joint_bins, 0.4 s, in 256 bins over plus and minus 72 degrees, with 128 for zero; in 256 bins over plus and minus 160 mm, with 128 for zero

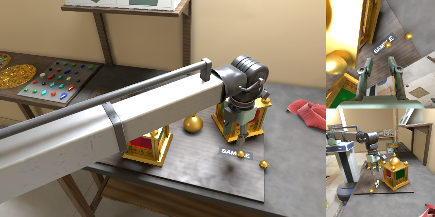R joints -46 89 213 213 0 -89 -5, 663 640 105, 0 0 -100, 78 -62 0, 42. Torso joints 662. Camera 628 131 659, -26 70 -67, 95 30 -6

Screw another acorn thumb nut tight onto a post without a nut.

130 124 134 134 128 132 112 112 128
